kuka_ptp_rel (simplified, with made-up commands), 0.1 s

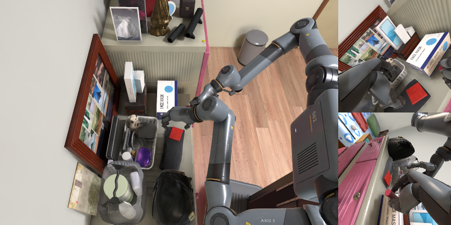R joints 7 88 -45 126 2 0 15, 501 -208 1174, 66 5 -75, 14 97 19, 3, tips 16 33 122, 25 61 124, 6 45 64, -14 43 56. L joints 60 26 -67 108 24 -93 77, 546 -75 1237, 9 7 -99, -99 11 -8, 63, tips 17 -7 123, 27 -86 125, 6 -87 124, -16 -87 121. Torso joints 924. Camera 494 361 2058, 10 -50 -86, -97 -22 2

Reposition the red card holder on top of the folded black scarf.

R: PTP_REL {A1 -2.82, A2 -0.04, A3 2.65, A4 -0.56, A5 -0.10, A6 1.02, A7 -0.33}
R: GRIP(0.0)
L: PTP_REL {A1 -0.62, A2 -0.58, A3 -1.33, A4 -1.40, A5 -1.11, A6 1.42, A7 0.70}
L: GRIP(62.8)
